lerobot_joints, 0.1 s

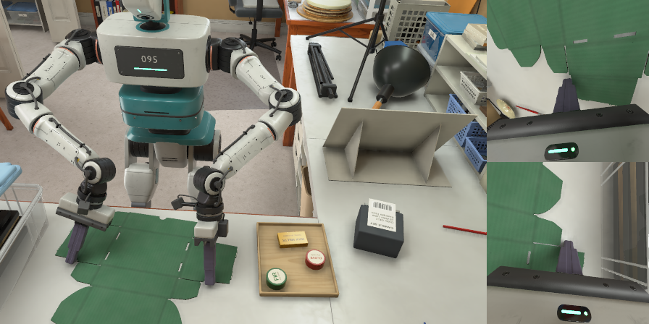R joints 86 12 -107 72 62 -80 70, 613 -133 18, 38 -32 -87, -10 -95 31, 0. L joints 85 36 -103 78 66 -58 -42, 649 238 18, 44 5 -90, -90 9 -44, 0. Torso joints 322. Base. Camera 1235 323 871, -78 -2 -62, -5 100 4
{"right_j1.pos": 85.9, "right_j2.pos": 12.0, "right_j3.pos": -106.6, "right_j4.pos": 71.7, "right_j5.pos": 61.9, "right_j6.pos": -79.8, "right_j7.pos": 69.7, "right_grip.pos": 0, "left_j1.pos": 85.2, "left_j2.pos": 35.8, "left_j3.pos": -103.1, "left_j4.pos": 78.0, "left_j5.pos": 66.2, "left_j6.pos": -57.8, "left_j7.pos": -42.0, "left_grip.pos": 0, "t1.pos": 321.6, "forward.pos": 0.0, "left.pos": 0.0, "turn_left.pos": 0.0}

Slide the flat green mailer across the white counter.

{"right_j1.pos": 85.8, "right_j2.pos": 14.8, "right_j3.pos": -107.2, "right_j4.pos": 79.2, "right_j5.pos": 61.0, "right_j6.pos": -80.7, "right_j7.pos": 72.3, "right_grip.pos": 0, "left_j1.pos": 85.6, "left_j2.pos": 39.6, "left_j3.pos": -104.9, "left_j4.pos": 87.2, "left_j5.pos": 63.2, "left_j6.pos": -60.7, "left_j7.pos": -34.4, "left_grip.pos": 0, "t1.pos": 323.9, "forward.pos": 0.0, "left.pos": 0.0, "turn_left.pos": 0.0}
